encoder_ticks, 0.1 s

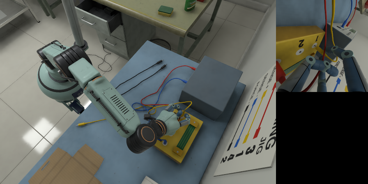R joints 11 39 56 61 77 -104, 683 83 76, 21 80 -56, 14 54 83, 29, tips 0 28 102, 17 10 147, -17 9 146. Torso joints 55. Base. Camera 723 -209 744, -33 37 -87, 81 58 -6
2174,2495,2682,2738,2925,863,29,0,28,102,17,10,147,-17,9,146,55,0,0,2048

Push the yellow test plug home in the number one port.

2155,2486,2643,2655,2922,931,29,0,28,102,17,10,147,-17,9,146,55,0,0,2048
